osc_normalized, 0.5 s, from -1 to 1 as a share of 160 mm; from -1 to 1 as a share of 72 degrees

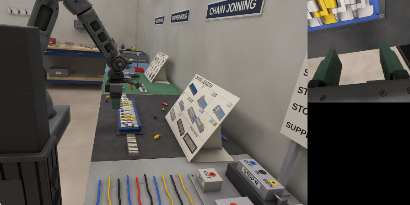R 174 -309 133, 0 -1 -100, -100 -3 0, 63. Base. Camera -705 -313 456, 93 -18 -33, -17 -98 8

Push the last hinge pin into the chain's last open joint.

[-0.003, 0.053, 0.214, 0.000, 0.000, 0.000, -0.71, 0.000, 0.000, 0.000]
